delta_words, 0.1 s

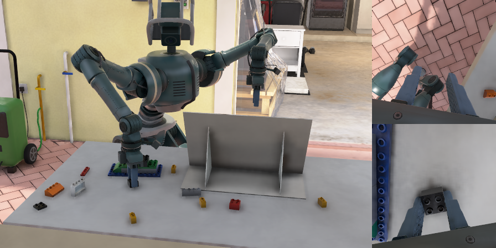R -180 720 1462, 0 100 0, 37 0 -93, 31. L 301 565 1910, -1 100 0, -6 0 -100, 40. Base. Camera 737, 0 33 94, 100 -1 0

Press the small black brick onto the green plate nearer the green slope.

R up 10 cw 1 close 31 L right 0 B500500500
